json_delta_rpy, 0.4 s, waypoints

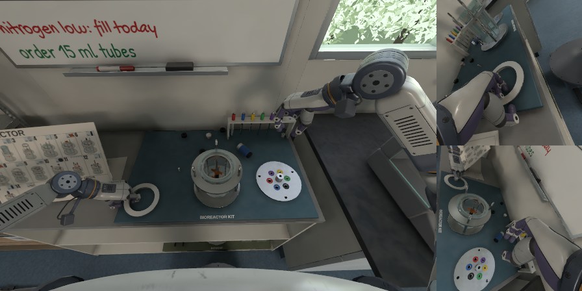R 477 -204 1094, 1 0 -100, 63 77 0, 25, tips 15 27 124, 24 67 125, 6 67 125, -10 40 66, -22 39 60. L 371 355 790, 0 0 -100, -28 96 0, 20, tips 17 -22 106, 17 -72 107, 6 -44 74, -10 -40 66, -21 -39 60. Base. Head 0 50. Camera 127 0 1438, 64 0 -77, 0 -100 0

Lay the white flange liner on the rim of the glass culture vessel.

{"right": {"position": {"x": -0.2, "y": -0.2, "z": 0.0}, "thumb": {"thumb_x": 0.0, "thumb_y": 0.2, "thumb_z": 0.0}, "index": {"index_x": 0.0, "index_y": -0.1, "index_z": 0.0}, "middle": {"middle_x": 0.0, "middle_y": 0.7, "middle_z": -0.1}, "ring": {"ring_x": 0.0, "ring_y": -0.1, "ring_z": 0.0}, "little": {"little_x": 0.6, "little_y": 0.1, "little_z": -0.6}}, "left": {"position": {"x": 0.3, "y": -0.1, "z": -3.4}, "rotation": {"roll": 0.1, "pitch": -0.1, "yaw": 0.0}, "grip": 0.15, "thumb": {"thumb_x": 0.1, "thumb_y": -5.0, "thumb_z": 0.0}, "index": {"index_x": 0.1, "index_y": 4.0, "index_z": 0.9}, "middle": {"middle_x": 0.0, "middle_y": 0.0, "middle_z": 0.1}, "ring": {"ring_x": -0.1, "ring_y": 0.0, "ring_z": -0.1}, "little": {"little_x": 0.4, "little_y": -0.8, "little_z": -0.4}}}
